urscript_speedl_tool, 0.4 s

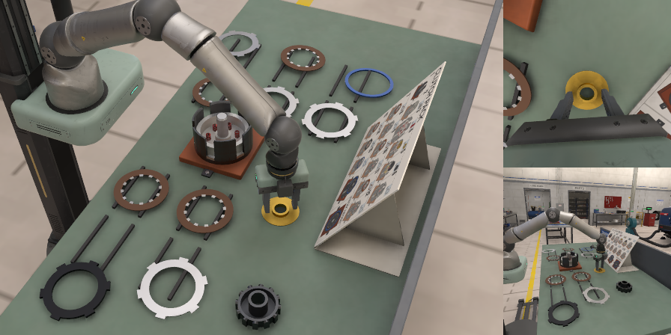R 51 1153 975, 0 100 0, 99 0 17, 54. Base. Camera 1178, -1 73 69, 100 1 0

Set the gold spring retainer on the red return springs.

speedl(in_tool([0.000, 0.000, 0.020, 0.00, 0.00, 0.00]), a=5)
rq_move(130)
set_base([0.000, 0.000, 0.000])
